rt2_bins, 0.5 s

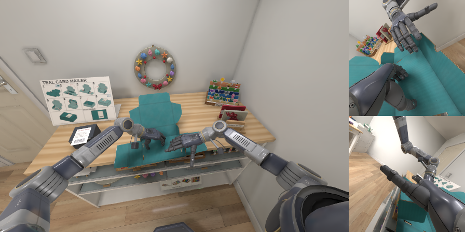R 446 -97 864, -2 47 -88, -3 88 47, 57, tips 115 51 57, 26 140 101, 4 106 128, -13 100 123, -34 99 105. L 529 31 838, 1 -2 -100, -19 98 -2, 66, tips 15 -6 124, 21 -87 125, 4 -87 125, -13 -88 122, -27 -88 110. Base. Camera 114 -15 1431, 74 -11 -67, -15 -99 0

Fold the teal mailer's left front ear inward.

0 128 128 128 128 128 128 33 132 108 119 128 126 129 128 121 127 128 122 127 129 123 131 128 128 128 128 128 128 73 128 128 128 128 128 128 128 128 128 128 128 128 128 128 128 128 128 128
